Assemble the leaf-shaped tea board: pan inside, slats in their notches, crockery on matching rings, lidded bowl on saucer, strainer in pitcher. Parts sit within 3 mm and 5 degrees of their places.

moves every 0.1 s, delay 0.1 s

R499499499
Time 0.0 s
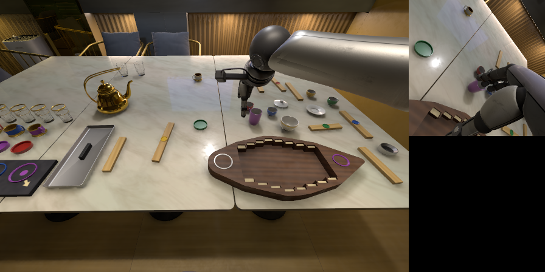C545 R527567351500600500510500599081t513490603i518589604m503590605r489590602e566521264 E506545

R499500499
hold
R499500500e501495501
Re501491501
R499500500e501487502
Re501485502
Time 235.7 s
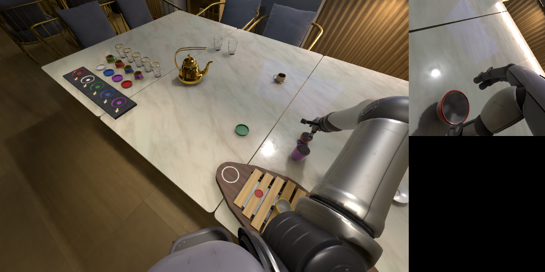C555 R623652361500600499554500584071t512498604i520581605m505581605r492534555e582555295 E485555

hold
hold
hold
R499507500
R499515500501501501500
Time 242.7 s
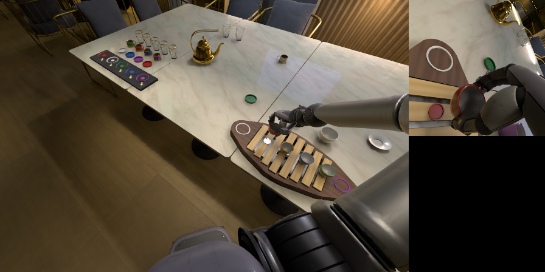C555 R572632352500600500474500596046t514508605i518567605m503567606r492534555e586536277 E485555

R498510500500500498500
R497520500500500496500
R497531500500500494500
R497537501500500494500
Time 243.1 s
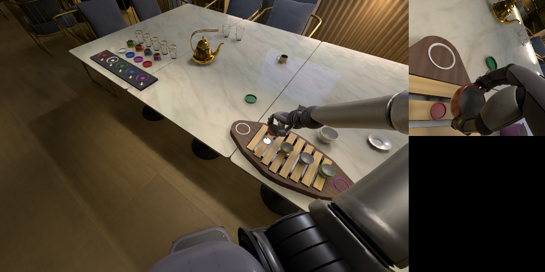C555 R571635352502600500474500596046t514508605i518567605m503567606r492534555e585536280 E485555

R497534500500500495500
R498527500
R498517499
hold
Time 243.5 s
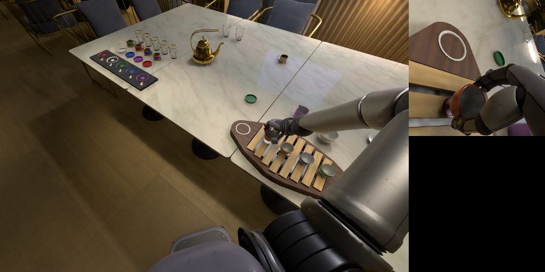C555 R571646352507600500474502596046t514508605i518567605m503567606r492534555e581540288 E485555

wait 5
R500499500
hold
hold
hold
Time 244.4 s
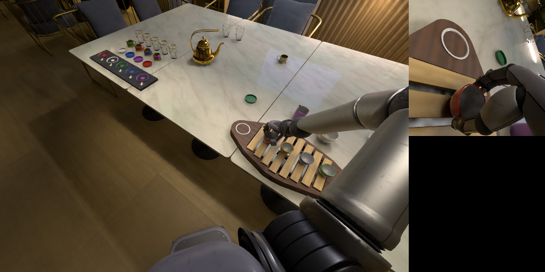C555 R571647352507600500474502597046t514508605i518567605m503567606r492534555e580541289 E485555

R499502500
R499506500
hold
hold
R499501499
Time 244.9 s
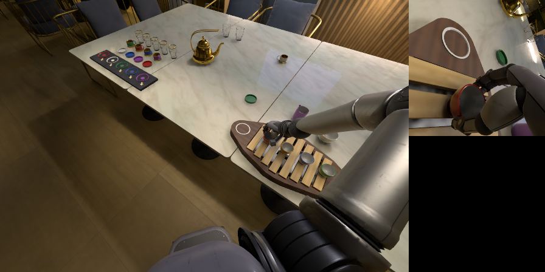C555 R571649352507600500474502596046t514508605i518567605m503567606r492534555e581542290 E485555

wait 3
Rt499501500i500501500m500501500
Rt501500500i500499500m500499500
Rt500499500i500501500m500501500
Rt500498500i500502500m500503500
Rt500496500i500504500m500504500
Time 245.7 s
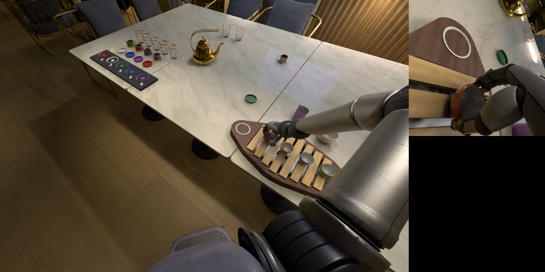C555 R571649352507600500474502597049t514507605i518568605m503568606r492534555e580542290 E485555

Rt500492500i500509500m500510500
Rt499495500i501508500m501508500
Ri502506500
Ri502502500m502502500
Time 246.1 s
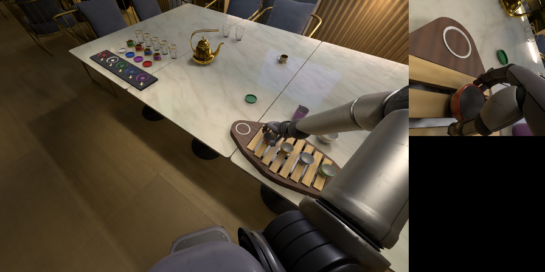C555 R571649352507600500474502596063t513500605i518576605m504577606r492534555e580542290 E485555

hold
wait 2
R499492500t500496500i500505500m500505500
R499485500501499500500
R499476502500495500500
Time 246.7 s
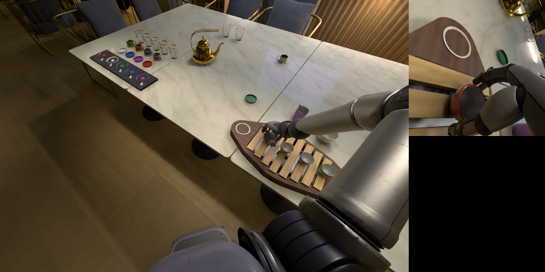C555 R571649352507600500474502596066t513500605i520578605m505578606r492534555e580542290 E485555

R499472505500489501500
R499475509499480502500
R499482513499472502500
R499488516499467502500
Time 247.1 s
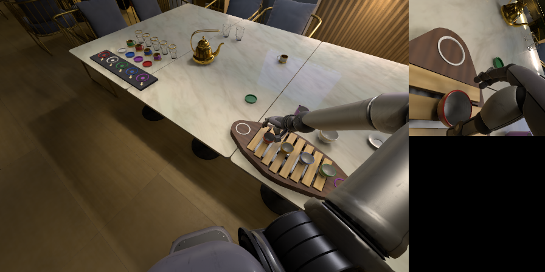C555 R571641354506600501464502593073t513496605i520582605m505582606r492534555e586542284 E485555

R499492518499465502500
R501492517499465503500
R503493515499466503500
R503493513499470503500
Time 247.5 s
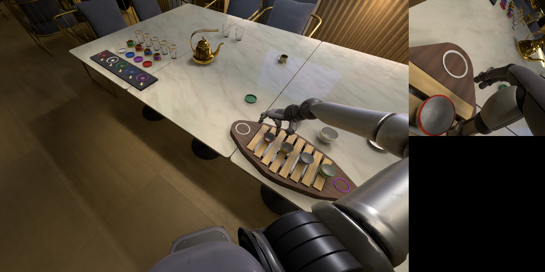C555 R570638360504600501433502574073t513496605i520582605m505582606r492534555e595559279 E485555

R499493512500474503500
R496494509500481502500
R496496506500487502500
R497498503500493501500
